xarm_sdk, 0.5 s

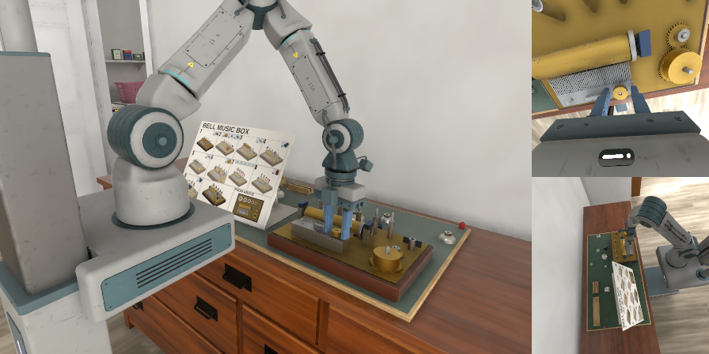R 369 -261 102, 1 0 -100, -16 -99 0, 38. Base. Camera -273 -589 462, 72 62 -31, 65 -76 0
arm.set_servo_cartesian([368.8, -260.5, 102.2, 179.9, -0.4, -9.0])
arm.set_gripper_position(293)
base.move(0.0, 0.0, 0.0)

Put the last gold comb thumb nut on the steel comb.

arm.set_servo_cartesian([386.7, -253.1, 141.8, 180.0, -1.2, -6.2])
base.move(-0.1, 0.0, 0.0)
